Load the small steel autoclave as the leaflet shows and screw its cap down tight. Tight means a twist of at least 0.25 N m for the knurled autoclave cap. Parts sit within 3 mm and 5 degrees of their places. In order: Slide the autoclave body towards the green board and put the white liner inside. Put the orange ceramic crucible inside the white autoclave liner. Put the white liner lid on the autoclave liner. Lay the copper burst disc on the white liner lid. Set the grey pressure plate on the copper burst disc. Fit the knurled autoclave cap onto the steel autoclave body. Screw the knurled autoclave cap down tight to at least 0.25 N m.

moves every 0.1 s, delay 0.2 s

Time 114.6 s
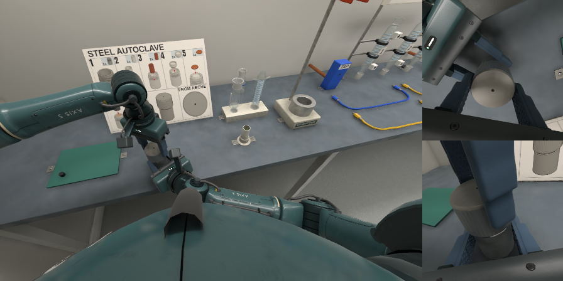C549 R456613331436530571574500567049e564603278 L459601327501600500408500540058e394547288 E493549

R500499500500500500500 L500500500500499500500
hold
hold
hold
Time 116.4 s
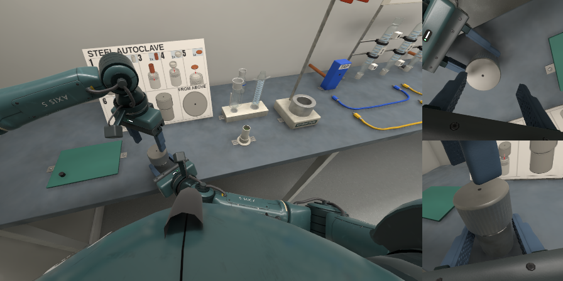C549 R462611325436530571574500567064e572603274 L456588324501600500408501539074e390541285 E493549

R532485492 L487484484
R531484495 L492491490
R524487498 L496496496
R514492499
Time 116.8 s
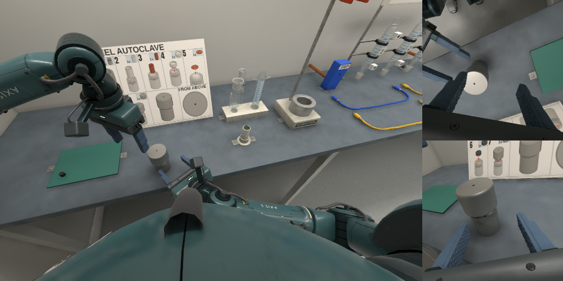C549 R476605320436530571574500567070e585600273 L450580316501600500408501540074e384538279 E493549

R506496500 L500500500
hold
hold
hold
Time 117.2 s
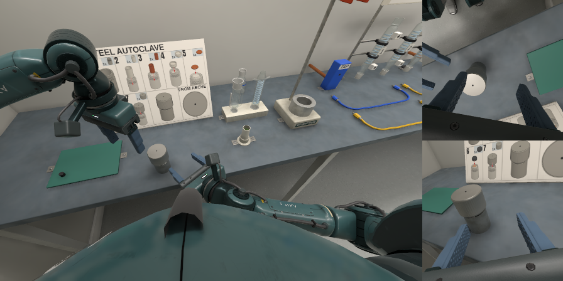C549 R480603320436530571574500567070e589598272 L449579316501600500408501539074e384538279 E493549

hold
hold
L500501501
hold
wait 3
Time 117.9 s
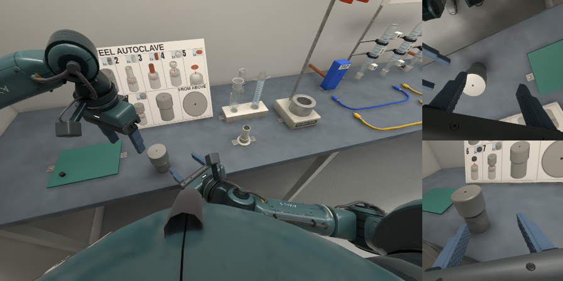C549 R480603320436530571574500567070e588598272 L449580316501600500408501540074e384538279 E493549

hold
hold
hold
hold
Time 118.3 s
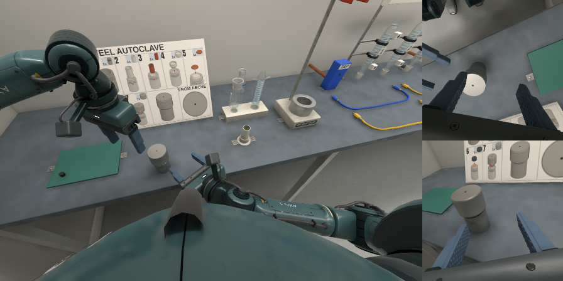C549 R480603320436530571574500567070e588598272 L449580316501600500408501540074e384538279 E493549

hold
hold
hold
hold
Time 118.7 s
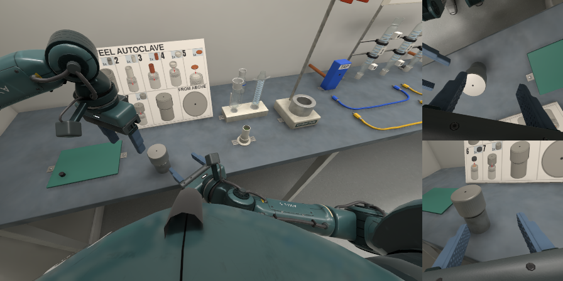C549 R480603320436530571574500567070e588598272 L449580316501600500408501540074e384538279 E493549

done
